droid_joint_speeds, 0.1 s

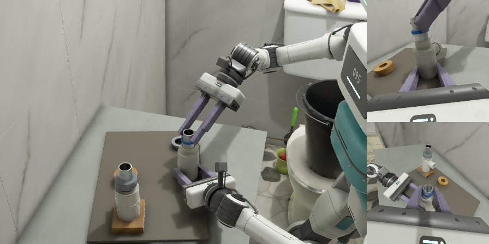R joints 55 32 -51 116 -132 71 23, 540 -9 152, 56 53 -63, 69 -73 0, 37. L joints 40 38 -60 92 -75 24 -57, 541 -9 27, 39 -87 -31, -91 -41 0, 54. Torso joints 346. Base. Camera 558 913 852, 0 -81 -58, -100 -1 2

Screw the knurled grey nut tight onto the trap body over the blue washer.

[-0.01, 0.10, 0.04, -0.13, 0.35, -0.25, -0.46, 0.79, 0.00, 0.00, 0.00, 0.00, 0.00, 0.00, 0.00, 0.66, 0.000, 0.000, 0.000, 0.00]
